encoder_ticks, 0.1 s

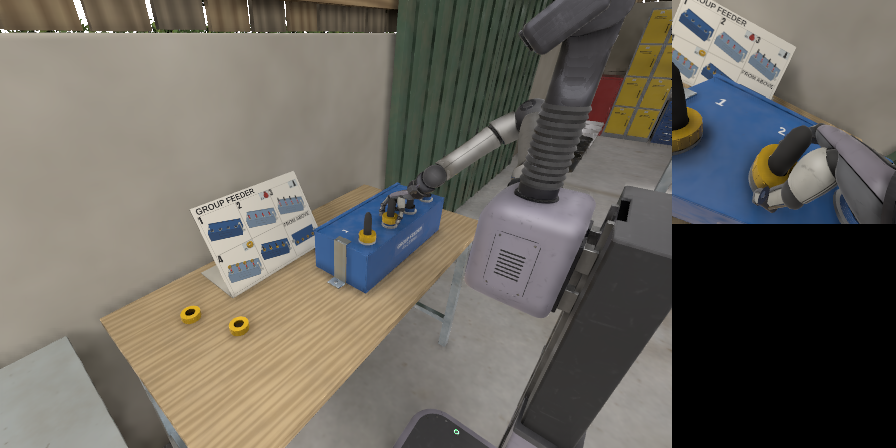R joints 155 57 -2 124 45 17 -73, 469 -230 179, 7 37 -93, 98 -21 -1, 58, tips 13 4 104, 20 74 105, 5 74 105, -8 34 55. Torso joints 806. Base. Camera -24 619 713, 57 -65 -50, -76 -65 0
3811,2691,2022,3455,2560,2242,1215,58,13,4,104,20,74,105,5,74,105,-8,34,55,806,0,0,2048

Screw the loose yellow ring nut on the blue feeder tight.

3751,2536,1954,3334,2543,1887,1129,58,13,3,104,20,74,105,5,74,105,-8,34,55,805,0,0,2048
